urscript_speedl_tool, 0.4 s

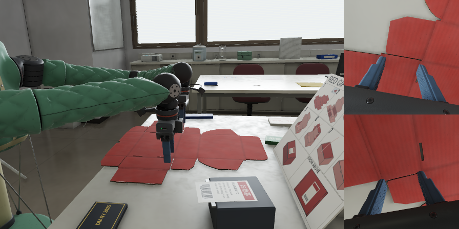R -20 344 761, 1 100 7, 16 -7 98, 55. L 32 345 1086, -1 100 -7, -16 -7 -98, 55. Base. Camera 1142, -1 28 96, 100 3 0

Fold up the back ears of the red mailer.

speedl(in_tool([-0.085, -0.029, 0.055, 0.00, -0.01, 0.00]), a=5) # right
rq_move(128) # right
speedl(in_tool([0.086, -0.030, 0.053, 0.00, 0.01, 0.00]), a=5) # left
rq_move(127) # left
set_base([-0.001, 0.000, -0.001])
